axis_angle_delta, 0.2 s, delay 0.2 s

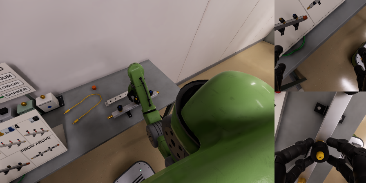R 440 -300 111, 0 0 -100, -94 -34 0, 21, tips 19 -18 147, 18 19 147, -18 19 147, -18 -19 146. L 347 431 109, 50 -35 -79, -73 -66 -18, 126, tips 18 74 147, 18 -74 147, -18 -74 147, -18 74 147. Base. Head -37 52. Camera 92 -45 749, 49 -37 -79, -60 -80 0

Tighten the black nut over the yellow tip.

right position: 0.0 0.0 -0.1; rotation: 0.01 0.01 1.00 2.9; gripper: 1.2; thumb: 0.0 0.5 0.0; index: 0.0 -0.5 0.0; middle: 0.0 -0.5 0.0; ring: 0.0 0.5 0.0
left position: 0.0 0.0 0.0; rotation: 0.62 -0.79 0.02 0.1
base: 0.0 0.0 0.0
